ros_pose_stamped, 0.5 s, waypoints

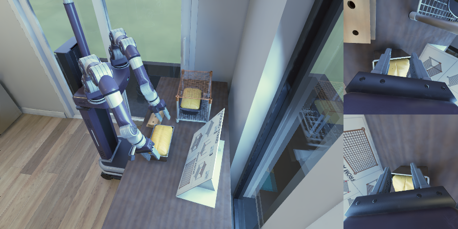R 460 -473 964, 42 4 -90, -91 3 -42, 48. L 461 -185 965, 42 -7 -90, 90 1 43, 47. Base. Camera 681 -1047 1851, -14 71 -69, 98 18 -2
right_pose: {position: {x: 0.4602, y: -0.4735, z: 0.9642}, orientation: {x: -0.682, y: 0.698, z: -0.137, w: 0.170}}
right_gripper: {position: 0.0479}
left_pose: {position: {x: 0.4611, y: -0.1848, z: 0.9652}, orientation: {x: 0.692, y: 0.687, z: 0.128, w: 0.181}}
left_gripper: {position: 0.0469}
base: {forward: 0.0000, left: 0.0000, turn_left: 0.000}

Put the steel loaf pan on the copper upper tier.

right_pose: {position: {x: 0.4726, y: -0.4586, z: 0.9138}, orientation: {x: -0.681, y: 0.698, z: -0.138, w: 0.170}}
left_pose: {position: {x: 0.4741, y: -0.2022, z: 0.9160}, orientation: {x: 0.692, y: 0.687, z: 0.128, w: 0.182}}
base: {forward: 0.0000, left: 0.0001, turn_left: 0.000}
